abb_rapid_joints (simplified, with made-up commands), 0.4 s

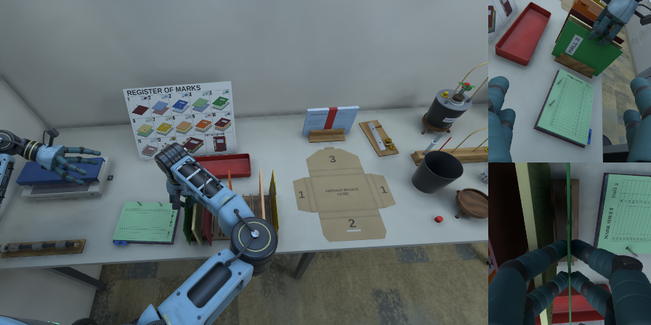R joints 76 47 -82 97 82 -87 -44, 495 -192 153, 0 4 -100, -7 100 4, 0, tips 18 -6 130, 19 6 131, -19 6 131, -19 -6 130. L joints 42 21 -12 75 -94 97 -127, 553 117 240, -1 -87 -49, -87 -24 43, 112, tips 19 66 131, 19 -66 131, -19 -66 131, -19 66 131. Torso joints 739. Base. Camera 106 -427 909, 58 6 -81, 6 -100 -3
T_ROB_R: MoveAbsJ [76.3,46.7,-81.7,97.2,81.9,-87.3,-44.4], v10, fine, tool0;
T_ROB_R: g_MoveTo 0.0;
T_ROB_R: Set_thumb [18.5,-6.4,130.5];
T_ROB_R: Set_index [18.6,6.3,130.8];
T_ROB_R: Set_middle [-18.6,6.4,130.5];
T_ROB_R: Set_ring [-18.6,-6.4,130.4];
T_ROB_L: MoveAbsJ [41.5,20.6,-11.7,75.2,-93.9,96.8,-127.3], v10, fine, tool0;
T_ROB_L: g_MoveTo 111.7;
T_ROB_L: Set_thumb [18.5,66.1,131.0];
T_ROB_L: Set_index [18.6,-66.1,131.0];
T_ROB_L: Set_middle [-18.6,-66.1,131.0];
T_ROB_L: Set_ring [-18.6,66.1,131.0];
Set_torso [739.4];
Set_base [0.0,0.0,0.0];

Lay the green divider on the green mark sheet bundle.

T_ROB_R: MoveAbsJ [77.8,47.0,-80.7,97.7,83.2,-89.3,-44.2], v20, fine, tool0;
T_ROB_R: Set_thumb [18.5,24.0,108.0];
T_ROB_R: Set_index [18.6,-36.1,92.3];
T_ROB_R: Set_middle [-18.6,-34.2,94.2];
T_ROB_R: Set_ring [-18.6,34.0,93.5];
T_ROB_L: MoveAbsJ [41.5,20.6,-11.7,75.3,-93.8,96.8,-127.3], v10, fine, tool0;
Set_base [0.1,-0.2,0.0];
